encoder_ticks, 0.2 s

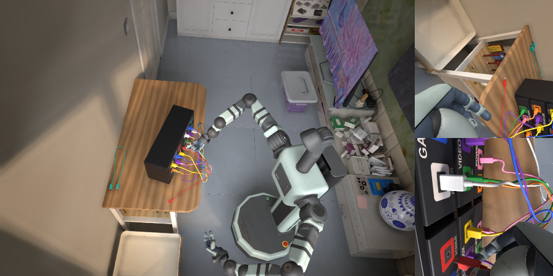R joints 128 77 41 111 36 15 106, 555 -391 190, 98 13 -16, -15 -8 -99, 1, tips 13 30 104, 13 49 105, 6 38 53, -8 36 47. L joints 100 49 40 87 -22 -34 54, 557 135 187, -1 -98 18, -50 16 85, 15, tips 12 -20 105, 13 -59 106, 6 -37 62, -8 -34 55. Torso joints 714. Base. Camera 733 476 1658, -18 -52 -83, -97 25 5
3507,2929,2511,3311,2452,2223,3258,1,13,30,104,13,49,105,6,38,53,-8,36,47,3189,2603,2502,3033,1802,1658,2664,15,12,-20,105,13,-59,106,6,-37,62,-8,-34,55,714,0,0,2048

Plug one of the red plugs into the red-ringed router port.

3502,2925,2510,3305,2446,2220,3256,0,14,43,99,16,35,100,6,38,52,-8,36,47,3189,2603,2502,3033,1802,1658,2664,15,12,-20,105,13,-59,106,6,-37,63,-8,-34,56,714,0,0,2048
